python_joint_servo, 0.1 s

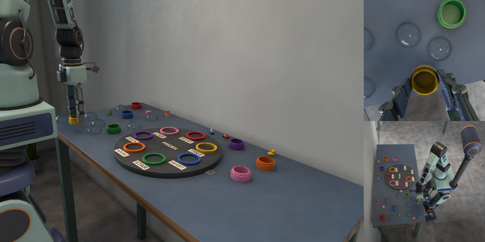R joints -38 23 1 137 -1 20 40, 283 206 72, 0 1 -100, -1 -100 -1, 53. Torso joints 416. Base. Camera -142 -792 412, 66 67 -33, 72 -69 4
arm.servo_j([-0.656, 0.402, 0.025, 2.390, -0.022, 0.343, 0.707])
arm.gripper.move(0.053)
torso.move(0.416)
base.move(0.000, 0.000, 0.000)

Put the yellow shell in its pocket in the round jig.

arm.servo_j([-0.505, 0.349, 0.031, 2.404, -0.024, 0.387, 0.565])
arm.gripper.move(0.043)
